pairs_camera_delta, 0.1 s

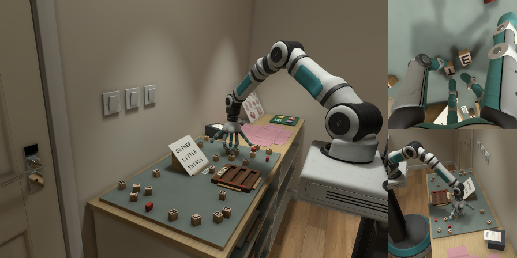R 197 97 1414, -3 96 29, -18 28 -94, 40, tips 0 -31 146, 109 -35 133, 16 22 146, -16 22 146, -105 -34 135. Base. Camera 566, 3 -95 -30

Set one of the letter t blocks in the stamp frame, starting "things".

position x=+0 y=+0 z=+0 rotation rx=+0.1 ry=+0.1 rz=+0.0 grip=+1 thumb thumb_x=+0 thumb_y=+0 thumb_z=+0 index index_x=+2 index_y=-1 index_z=-2 middle middle_x=+0 middle_y=+0 middle_z=+0 ring ring_x=+0 ring_y=+1 ring_z=+0 little little_x=-4 little_y=-1 little_z=-3
